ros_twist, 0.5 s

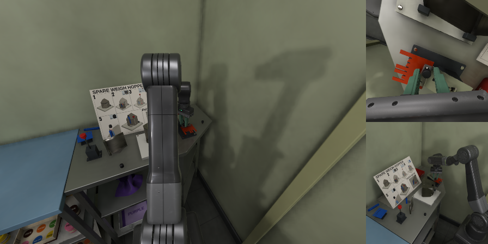R 599 -172 80, 0 0 -100, 78 62 0, 27. Base. Camera -82 -19 601, 79 -17 -59, -21 -98 0

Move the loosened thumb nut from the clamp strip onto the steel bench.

twist: {linear: {x: -0.001, y: -0.001, z: 0.001}, angular: {x: 0.00, y: 0.00, z: 0.19}}
gripper: {position: 0.010}
cmd_vel: {linear: {x: 0.000, y: 0.000}, angular: {z: 0.000}}
